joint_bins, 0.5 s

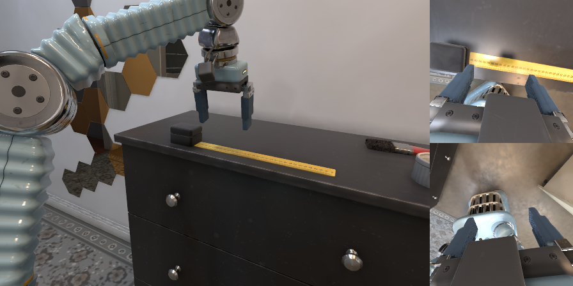R joints -19 12 7 61 -21 115 19, 425 -202 950, 0 0 -100, 0 -100 0, 94. L joints -11 6 -16 60 -28 98 30, 445 431 939, 19 18 -97, 70 -71 0, 94. Torso joints 249. Camera 256 -63 1066, 30 89 -33, 95 -31 4

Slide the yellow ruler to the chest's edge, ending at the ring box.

128 128 128 128 128 128 128 255 117 122 136 117 118 151 134 255 128
